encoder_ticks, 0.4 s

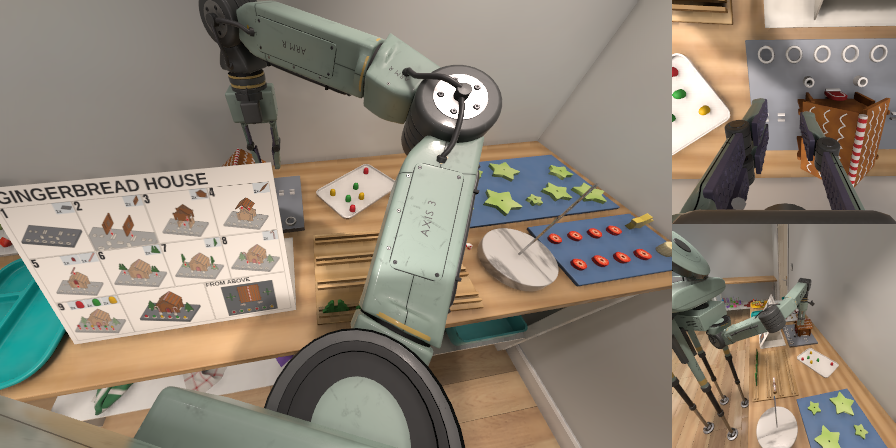R joints 16 116 -81 87 -61 101 56, 649 274 1028, -6 -2 -100, -35 94 0, 31. Torso joints 618. Base. Head 13 50. Camera 231 17 1343, 63 14 -77, 22 -98 0
2231,3368,1127,3041,1354,3199,2680,31,618,0,0,2048,2191,2617

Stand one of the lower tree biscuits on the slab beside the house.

2408,3353,1186,3187,1407,3219,2671,47,618,0,0,2048,2191,2617
